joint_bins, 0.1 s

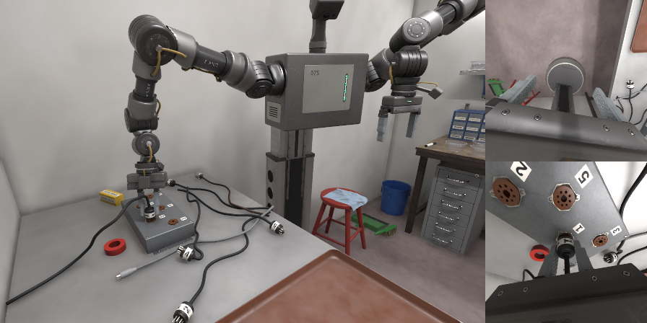R joints 134 60 113 112 39 -6 116, 182 -668 882, 26 -7 -96, 24 97 -1, 30. L joints 128 10 -112 128 -56 21 -153, 378 80 1090, 0 0 -100, 0 -100 0, 110. Torso joints 773. Base. Camera 955 -633 1283, -89 32 -32, 34 94 -2

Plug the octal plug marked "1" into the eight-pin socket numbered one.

127 129 129 127 127 127 128 1 128 128 128 128 128 128 128 255 128 128 128 128
